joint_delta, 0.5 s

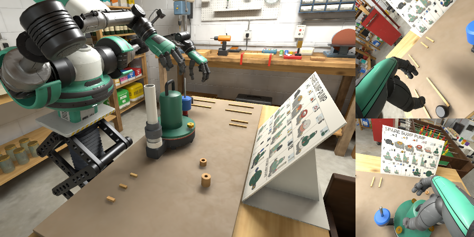R joints 128 13 -83 109 77 -97 124, 428 103 1094, 14 31 -94, 92 -38 1, 62, tips 15 8 125, 23 85 126, 7 86 126, -10 40 66, -21 39 60. L joints 90 108 -67 125 96 -62 7, 420 396 986, 0 0 -100, -98 22 0, 51, tips 15 -14 124, 23 -80 125, 6 -80 125, -10 -40 66, -22 -40 59. Torso joints 191. Base. Camera 757 -577 1254, -38 81 -43, 91 42 -3

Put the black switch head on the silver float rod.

R486704538556537512257501t500500500i500500500m500500500r500500500l500500500 L465620360549516655366500t500500500i500500500m500500500r500500499l500500500 B500500500
